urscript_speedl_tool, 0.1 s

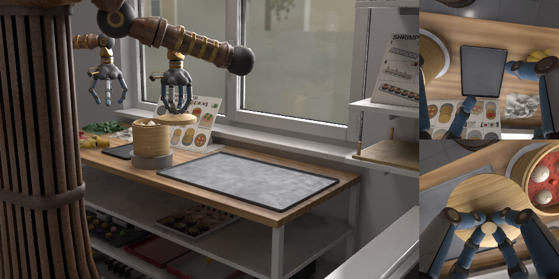R -144 387 2050, 0 100 0, 29 0 96, 24, tips 0 -22 179, 21 0 179, -1 21 180, -22 -1 179. L -486 388 2295, -1 100 4, -99 0 -17, 80, tips 0 50 179, 144 0 160, 0 -49 179, -146 0 158. Base. Camera 670, 0 25 97, 100 0 0

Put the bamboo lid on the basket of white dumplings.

speedl(in_tool([0.221, 0.103, 0.013, 0.00, 0.00, 0.00]), a=5) # right
rq_move(244) # right
set_thumb([0.000, 0.000, 0.000]) # right
set_index([0.000, 0.000, 0.000]) # right
set_middle([0.000, 0.000, 0.000]) # right
set_ring([0.000, 0.000, 0.000]) # right
speedl(in_tool([-0.003, -0.002, 0.002, 0.00, 0.00, 0.00]), a=5) # left
rq_move(151) # left
set_thumb([0.000, 0.000, 0.000]) # left
set_index([0.000, 0.000, 0.000]) # left
set_middle([0.000, 0.000, 0.000]) # left
set_ring([0.000, 0.000, 0.000]) # left
set_base([0.000, 0.000, 0.00])
